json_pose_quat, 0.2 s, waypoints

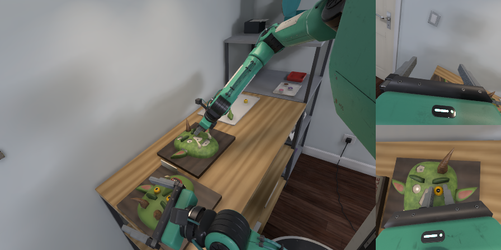R 529 -455 82, 58 -17 -80, -28 -96 0, 24. L 576 93 285, 95 -30 -7, -27 -93 23, 110. Base. Camera 374 339 688, 20 -80 -57, -98 -16 -13
{"right": {"position": [0.529, -0.455, 0.082], "rotation": [0.046, 0.938, -0.135, 0.316], "gripper": 0.024}, "left": {"position": [0.576, 0.093, 0.285], "rotation": [0.179, 0.732, -0.025, 0.657], "gripper": 0.110}, "base": [0.000, 0.000, 0.000]}

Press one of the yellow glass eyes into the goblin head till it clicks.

{"right": {"rotation": [0.047, 0.938, -0.135, 0.315], "gripper": 0.034}, "left": {"position": [0.576, 0.093, 0.284], "rotation": [0.178, 0.732, -0.026, 0.657]}}
